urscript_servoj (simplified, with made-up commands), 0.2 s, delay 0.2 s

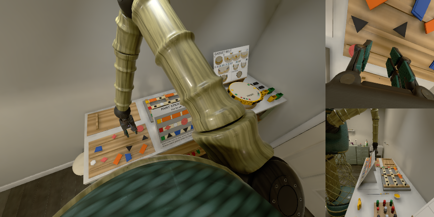R joints 123 -4 22 118 -67 -17 83, 578 -22 92, 0 0 -100, 2 100 0, 46. Torso joints 824. Base. Head -27 50. Camera 120 -36 819, 58 -29 -76, -45 -89 0
servoj([2.1536, -0.0725, 0.3766, 2.0564, -1.1634, -0.2967, 1.4415])
rq_move(150)
set_torso([0.824])
set_base([0.000, 0.000, 0.0000])
set_head([-0.4703, 0.8684])

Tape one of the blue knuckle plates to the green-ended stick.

servoj([2.1867, -0.2358, 0.4640, 2.1590, -1.4408, -0.2450, 1.9758])
set_base([0.000, 0.000, -0.0001])
